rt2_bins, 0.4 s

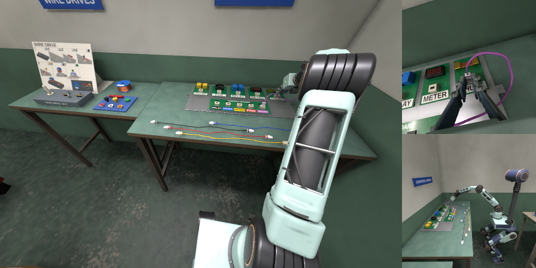R 794 -206 882, 70 1 -72, 2 -100 1, 15. Base. Camera -1 147 1288, 68 11 -73, 16 -99 0

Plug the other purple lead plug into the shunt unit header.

0 128 128 122 128 128 128 245 128 128 128
